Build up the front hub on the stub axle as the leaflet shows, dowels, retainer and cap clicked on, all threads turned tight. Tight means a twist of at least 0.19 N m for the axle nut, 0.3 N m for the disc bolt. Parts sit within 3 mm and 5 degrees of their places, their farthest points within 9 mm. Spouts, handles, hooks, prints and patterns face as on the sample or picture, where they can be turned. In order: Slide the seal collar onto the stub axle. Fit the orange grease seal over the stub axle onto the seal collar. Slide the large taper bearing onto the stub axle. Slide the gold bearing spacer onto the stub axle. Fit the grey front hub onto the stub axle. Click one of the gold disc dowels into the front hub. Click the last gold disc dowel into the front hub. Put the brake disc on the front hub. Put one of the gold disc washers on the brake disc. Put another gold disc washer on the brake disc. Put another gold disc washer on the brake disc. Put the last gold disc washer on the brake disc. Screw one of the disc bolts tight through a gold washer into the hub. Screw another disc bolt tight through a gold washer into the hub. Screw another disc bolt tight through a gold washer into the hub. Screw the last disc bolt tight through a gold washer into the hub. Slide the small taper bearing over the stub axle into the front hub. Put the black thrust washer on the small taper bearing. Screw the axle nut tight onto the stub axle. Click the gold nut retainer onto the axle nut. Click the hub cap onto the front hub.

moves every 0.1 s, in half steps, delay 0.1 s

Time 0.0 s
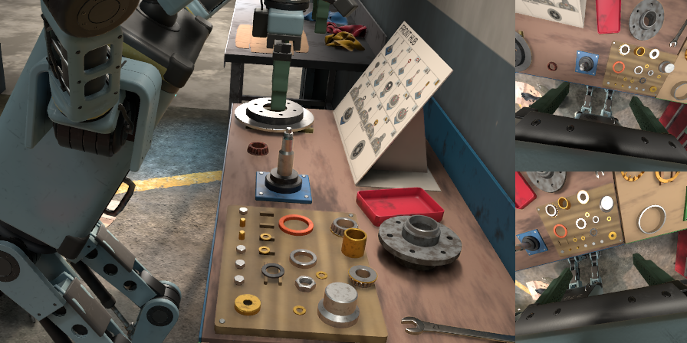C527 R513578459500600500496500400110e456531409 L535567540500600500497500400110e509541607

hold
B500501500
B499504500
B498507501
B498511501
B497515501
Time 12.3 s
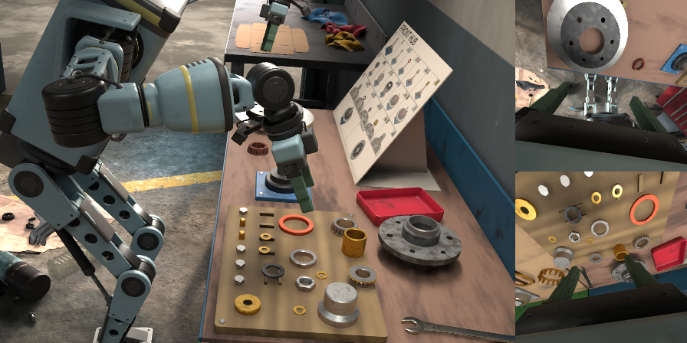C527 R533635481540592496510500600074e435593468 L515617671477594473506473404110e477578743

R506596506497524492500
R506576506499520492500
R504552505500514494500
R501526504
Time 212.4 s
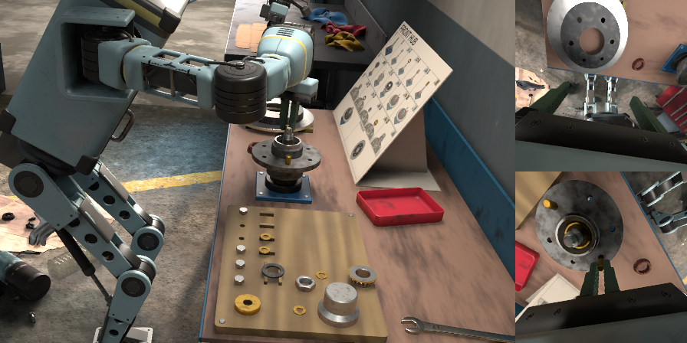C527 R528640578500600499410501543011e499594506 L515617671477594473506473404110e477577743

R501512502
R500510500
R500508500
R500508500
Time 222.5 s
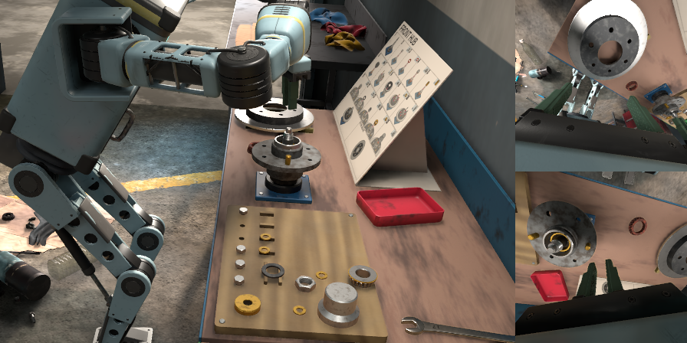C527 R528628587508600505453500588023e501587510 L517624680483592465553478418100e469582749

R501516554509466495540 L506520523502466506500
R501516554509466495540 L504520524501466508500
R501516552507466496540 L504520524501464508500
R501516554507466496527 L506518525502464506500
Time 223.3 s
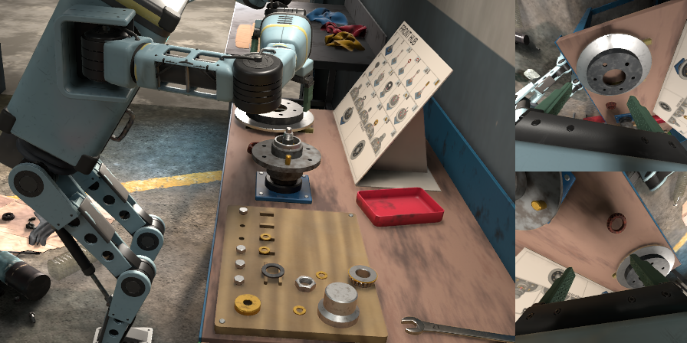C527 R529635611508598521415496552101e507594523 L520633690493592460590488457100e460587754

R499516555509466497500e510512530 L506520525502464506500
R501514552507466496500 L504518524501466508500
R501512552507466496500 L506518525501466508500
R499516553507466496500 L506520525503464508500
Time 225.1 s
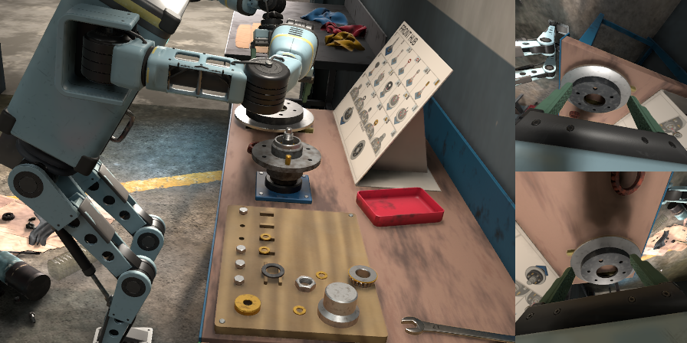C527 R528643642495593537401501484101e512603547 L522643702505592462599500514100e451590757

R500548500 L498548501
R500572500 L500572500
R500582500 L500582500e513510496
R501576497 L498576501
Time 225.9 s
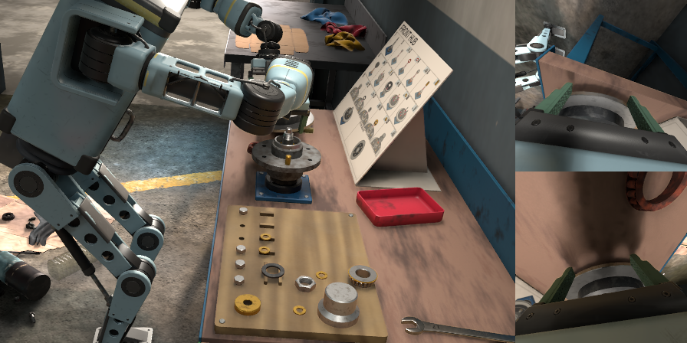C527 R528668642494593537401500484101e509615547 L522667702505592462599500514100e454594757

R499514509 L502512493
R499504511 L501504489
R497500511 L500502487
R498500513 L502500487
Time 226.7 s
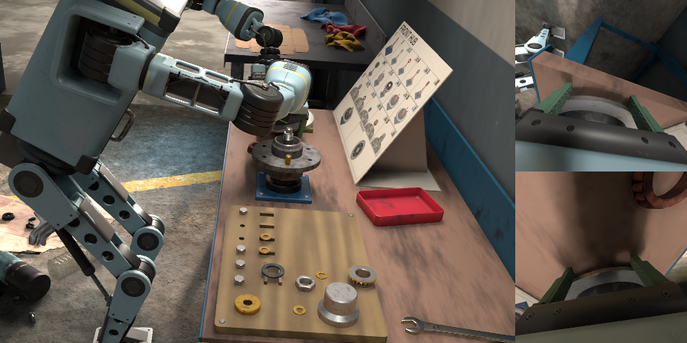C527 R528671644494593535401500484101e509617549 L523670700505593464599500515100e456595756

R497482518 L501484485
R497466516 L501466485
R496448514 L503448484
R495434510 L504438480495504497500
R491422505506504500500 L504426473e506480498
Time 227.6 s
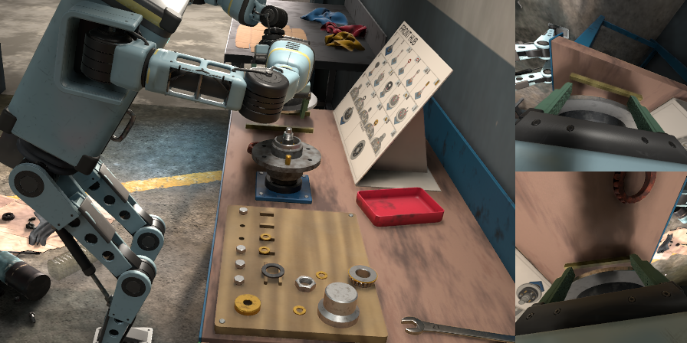C527 R528653640496594534401500487101e511607546 L524652698503593464599501511100e456590756

R490424457509506501500 L507426426495508497500
R492442444509506501500 L508442411493508498500
R494454437508506499500 L508456405492508496500e550472473
R492462433506504500500 L507464401
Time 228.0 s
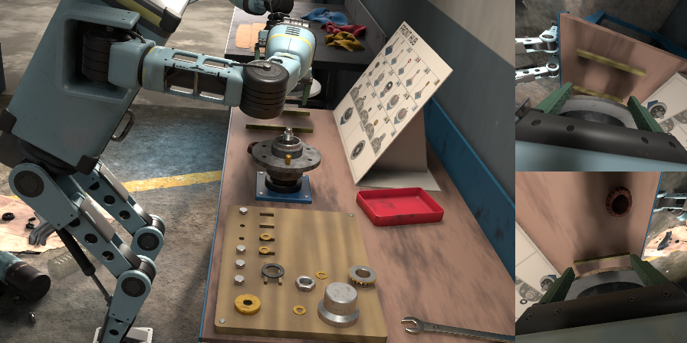C527 R527640628497594534400500491101e510602535 L525639686501594465600502507100e464586752

R492464433506504500500 L505466399494506496500
R492466433508506499500 L505466399494506496500
R492466433e470490428 L506466399492506496500
R494466432509506501500e466488429 L506468399493506498500
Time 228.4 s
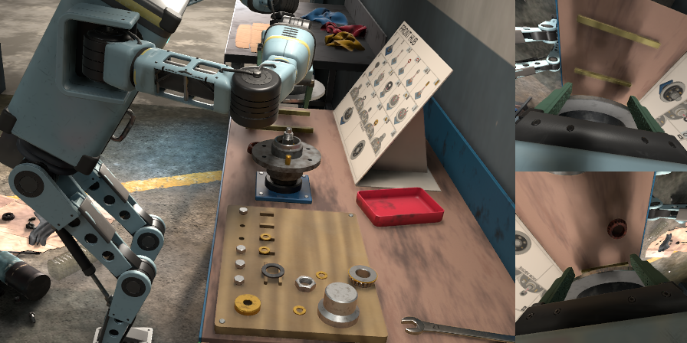C527 R526636611499594533400501495101e505600518 L527635668500594465600501504100e475581745

R494466432 L506468399493506498500
R494468432506504500500 L505466399492506496500e551478445
R492468433506506498500 L505466399492506496500e548476442
R492468433508506497500 L505466399492508496500e547478438
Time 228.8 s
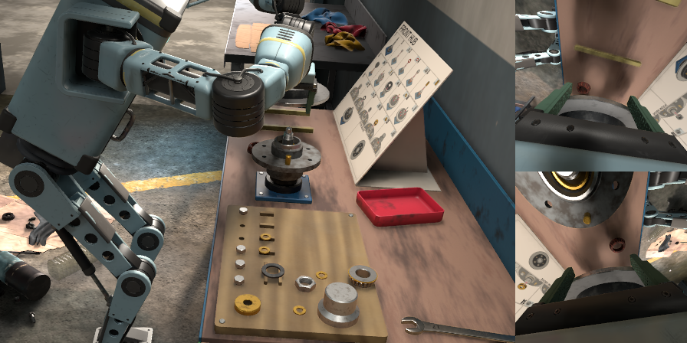C527 R526633592499594534400500498101e497599504 L528632650498594466600502500101e487577734

R495468434508504499500 L505468399491506497500e542480437
R496474436508504499500 L503472402491506497500e540486436
R494478439508504499500 L505476406492506496500e537488435
R495480441506504500500 L503478406492506496500e535492434
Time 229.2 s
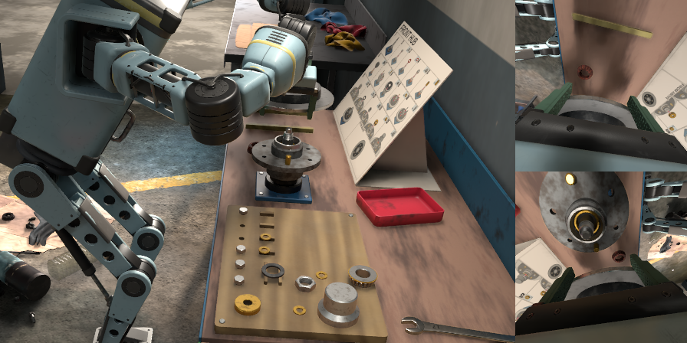C527 R526630575501594534400500502101e486598491 L530629632497594466600502497101e497573720

R495484441506506498500 L503480406491506497500e530492433
R495486441 L503482406491506497500
R495484441508504499500 L503482406491506497500
R495484441508506499500 L503480406491506499500
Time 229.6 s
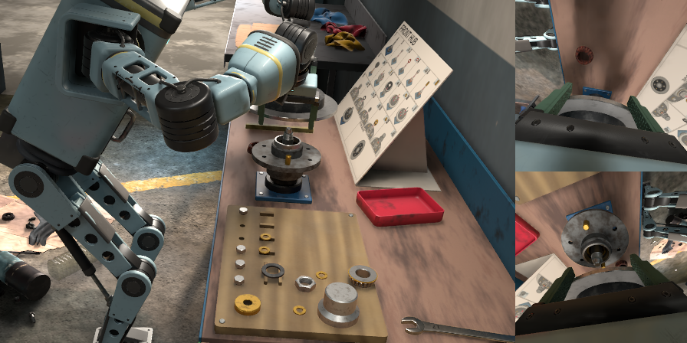C527 R525629559502594533400500506101e475598482 L531629616496594466600501493101e503571705

R495486441 L503480406493506498500
R495484441506504498500 L503482406492506496500
R494488445506504498500 L502484411491506497500
R496500461506504498500 L499496429
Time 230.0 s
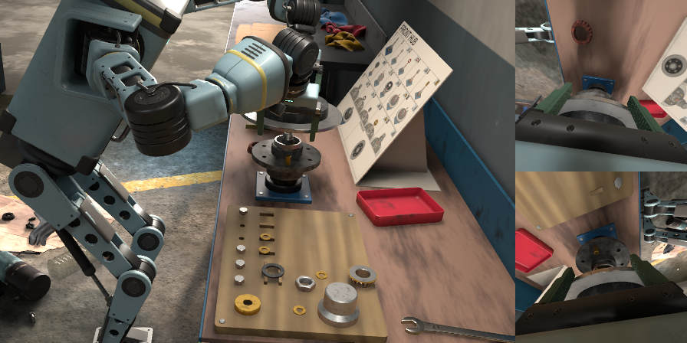C527 R525629542503594534400500510101e464597476 L533629599495594466599502489101e508572689

R498514482 L498510448e504504463
R498526501e484500495 L496522468493502498500e501510478
R500530513 L495526478
R499530517 L494528483
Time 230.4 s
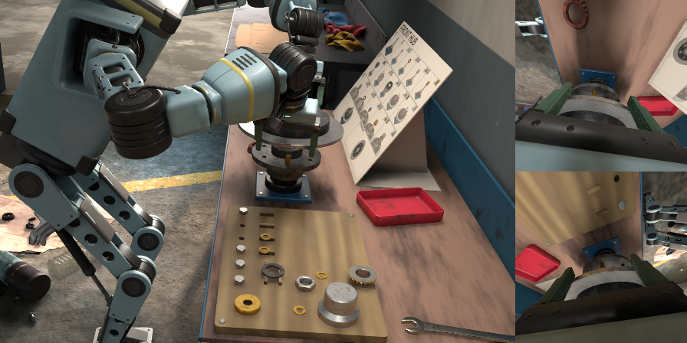C527 R524635534504594533401500512101e458597473 L534634591494594466599501487101e509575681

R499526517 L492522484
R499508517 L492504484
hold
hold
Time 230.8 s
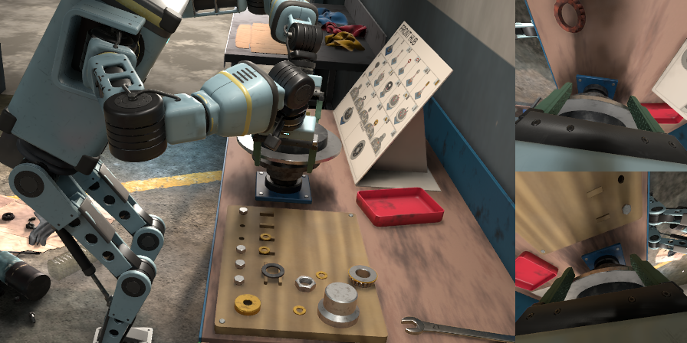C527 R524643534504594533401500512101e457599473 L534642591494594467599501487101e510579680

R499484517
hold
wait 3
R497498518 L492496484
R497512516 L491510484
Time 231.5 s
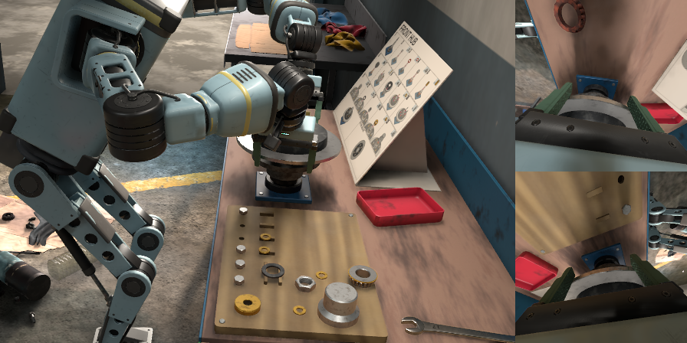C527 R524643534504594533401500512101e457599473 L534642591494594466599501487101e510579680

R497516516 L491512484491500499500
R499508517 L494504483
R499504517 L495500485
R499502517 L495498485
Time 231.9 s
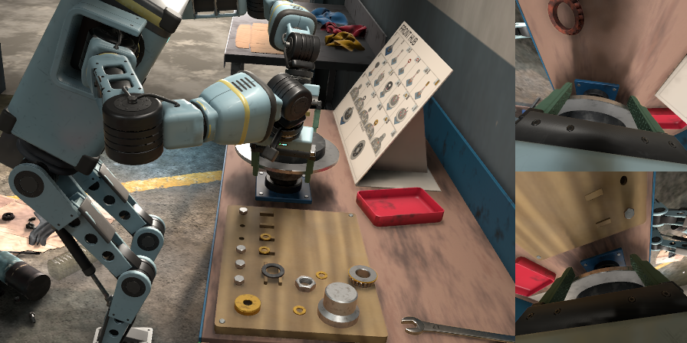C527 R524649534504594534401500512101e456600472 L533648591494594466599501487101e511582681

R499502517 L494498483
R499500517 L494498483
R499494517
hold
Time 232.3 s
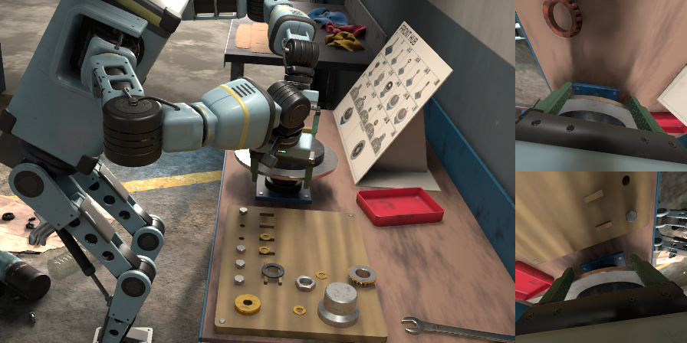C527 R523653534504594534401500512101e456601472 L533652591494594466599501487101e511584680

hold
R499490517508500497500 L497488484491502499500
R499498517 L497496484
R499502517 L494498483
R501500516 L494496483
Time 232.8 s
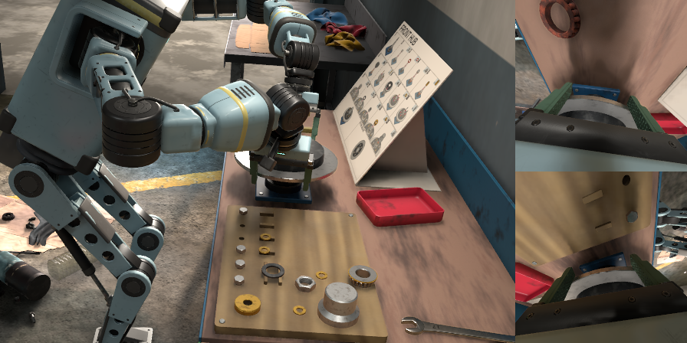C527 R523654534504594534401500512101e455602472 L533654591494594466599501487101e511586680

R501498516 L494494483
R499500517 L494498483
hold
R499498517
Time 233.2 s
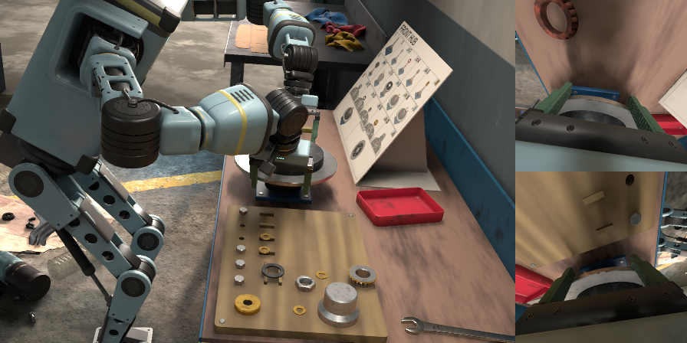C527 R523656534505594534401501512101e455602472 L533655591495594465599500487101e511586680

hold
hold
R497498503 L495498497
R496494493 L497494509
R494478487 L499476515
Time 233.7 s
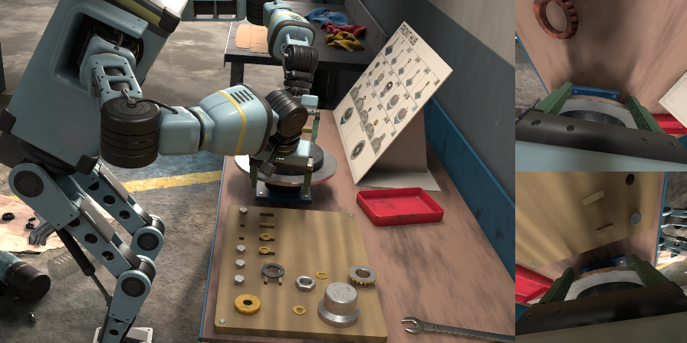C527 R523656534505593536401501512101e455602472 L533655591495593464599500487100e511587681

R495460485 L501454516
R496442480500498500500 L499436522499504498500e493458523
R496434476498494501460e492482496 L496430531499508498510
R495450478495482497460e499480498 L492444545499518496500
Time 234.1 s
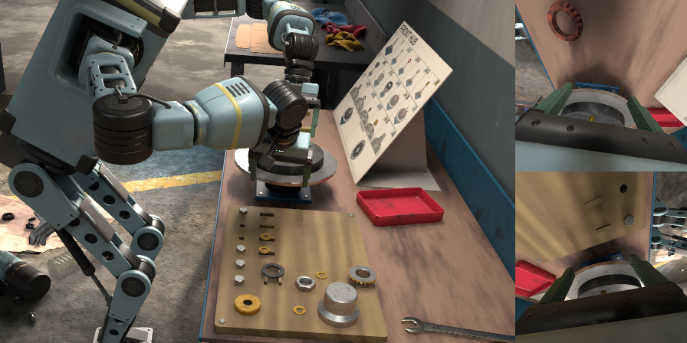C527 R522649531504593536401500511101e452600471 L533646594495593463599500485100e510582686

R496478480492472496460e504488501 L489464554498530494500
R494494477491468497460e503502501 L484480566497536492500
R495494472490466495469e503500501 L485476568495538491500
R492496471490466495500 L482478571497536492500
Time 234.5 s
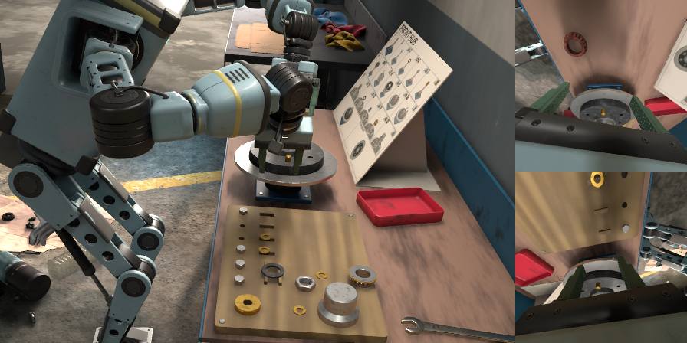C527 R521642525500595532400503493052e452598471 L530637606492592462594495466110e507578698

R492496471490466495500 L480478574497536492500
R494494470490466495500 L482474573497536492500
R494496470490466495500 L484476573497536492500
R494496470490466495500 L483476571497536492500
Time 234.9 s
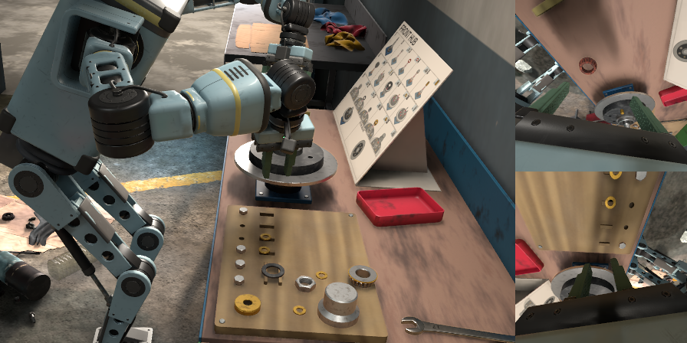C527 R520641519497597524406505467035e452597471 L526632622487592463580488442110e502579713

R494496468490466495500 L482478571497536492500
R494494468490466495500 L482478573497536492500
R494494470490466495500 L482476573497538492500
R496496470490468495500 L482476573497538492500e464496544
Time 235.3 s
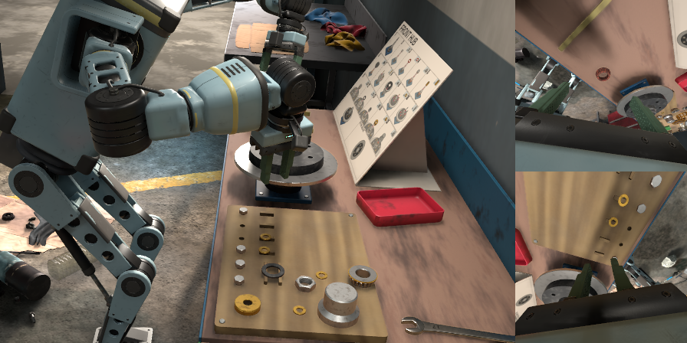C527 R519640512495599516418505443035e451597471 L523627638483592465561481423110e495581725

R496496470490468495500 L484478573497536492500
R494496468490466495500 L483476571497536492500
R494494470490466495500 L483476571497536492500
R494496470490468495500 L483478571500536494500
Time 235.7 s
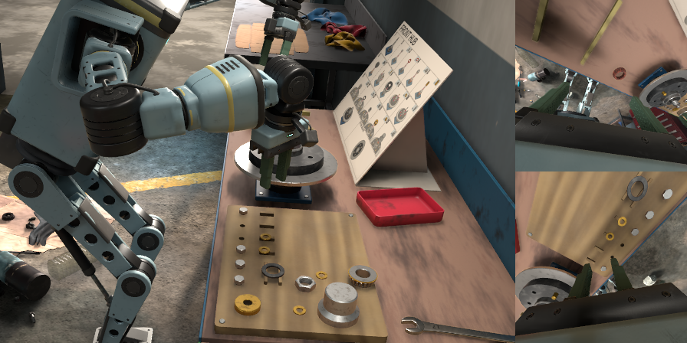C527 R518639505496600508435504424035e449596470 L519622654479592468535476409110e487581735

R496496474490470495500 L485480568500534494500
R497496478492476496500 L488484552498526494500
R499498485495482497500 L491488537499518496500e477496518
R499500492 L496494518499510498500
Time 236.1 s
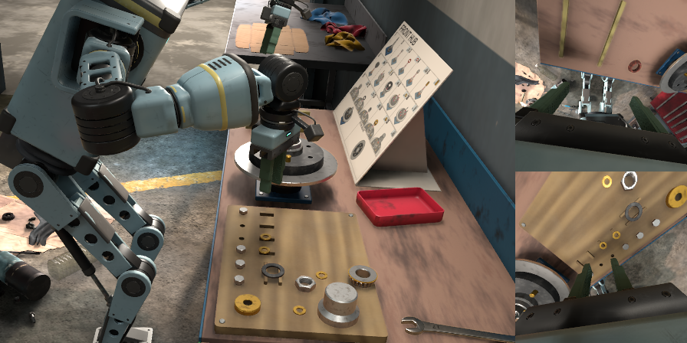C527 R517638500499600500454500411035e446596469 L515617668477593471511473404110e480582741

R499500498 L499498504
R500500500500500500500
hold
R500502500
R500514500500492500500
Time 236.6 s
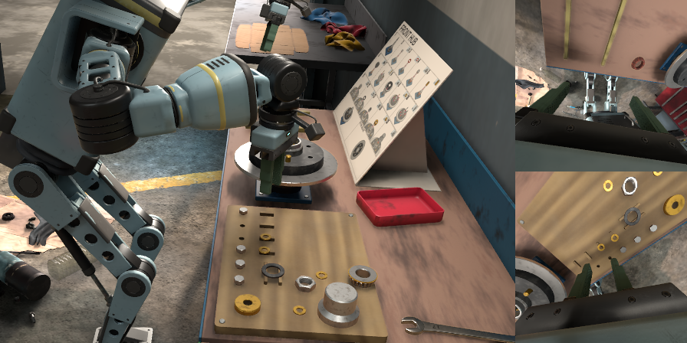C527 R517638499499600499458499409035e446595469 L515617671476593472506473404110e479581742

R500528500500484500500
R500542500500476500500
R500554500500470500500
R500558500500468500500
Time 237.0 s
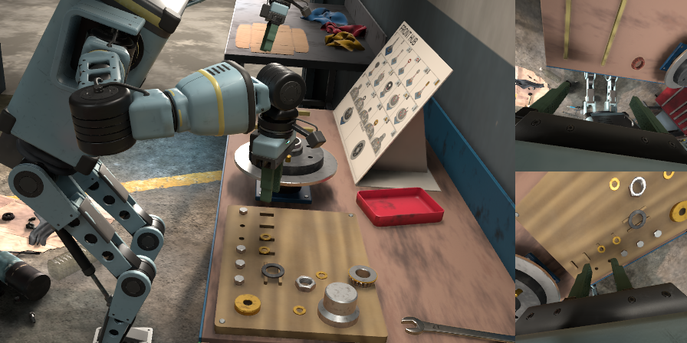C527 R517643499499600499468499405035e445596469 L515617671476593472507473404110e479581742

R500554500500468500500
R500542500500474500500
R500530500500484500500
R500516500500492500500
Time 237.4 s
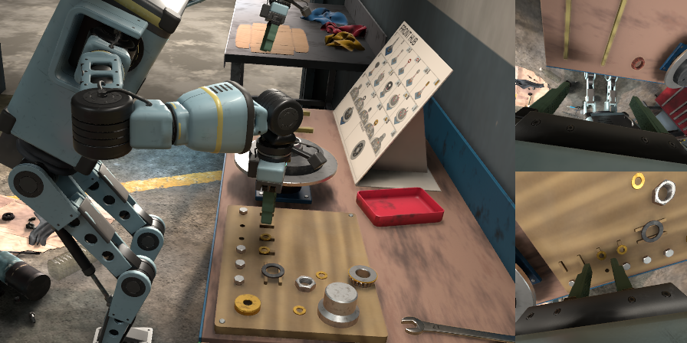C527 R517655499499600500490499400035e445598469 L515617671476593472507473404110e479581742

R500504500
hold
hold
hold
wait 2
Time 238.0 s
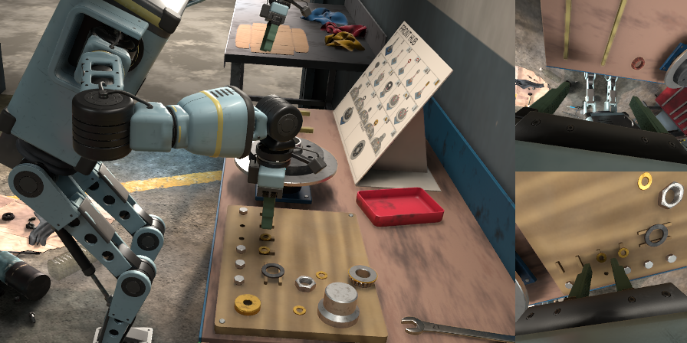C527 R517657499499600500494500400035e445598469 L515617671476593472507473404110e479581742

hold
R500518500499500498496
R498534501
R497538499502500499500
R499532498
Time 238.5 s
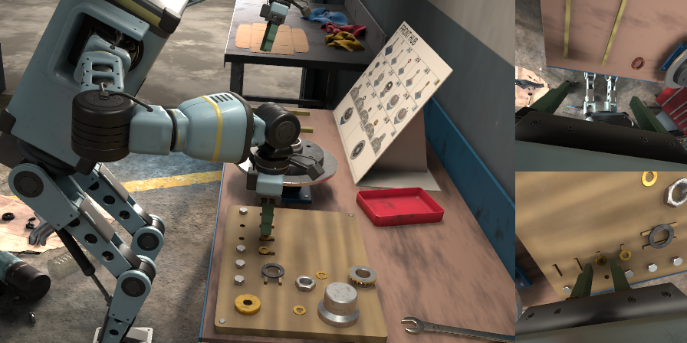C527 R516662499500600500494500400031e444599469 L515617671476593472507473404110e479581742

R500522500
R501514502
hold
hold
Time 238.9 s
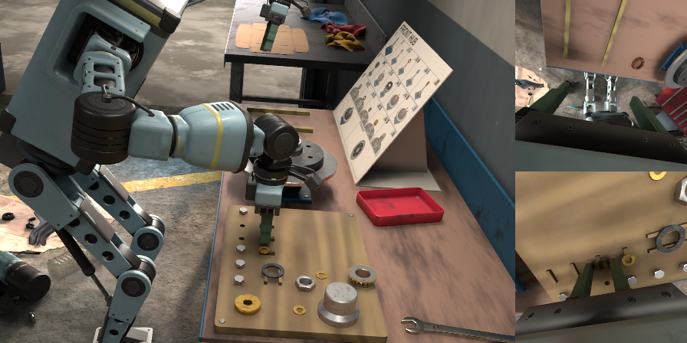C527 R516666499500600500494500400031e445600469 L515617671476593472507473404110e479581742

R500500500500500500486
hold
hold
hold
